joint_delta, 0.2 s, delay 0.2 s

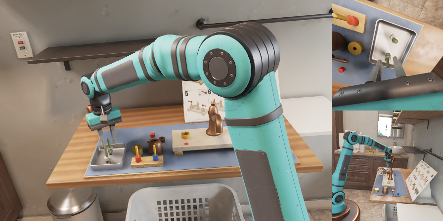R joints -37 12 99 0 69 15, 619 425 828, 0 0 -100, -38 93 0, 30. Camera -289 292 1364, 90 -8 -44, -14 -99 -9

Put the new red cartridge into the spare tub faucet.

R501488486500527504500
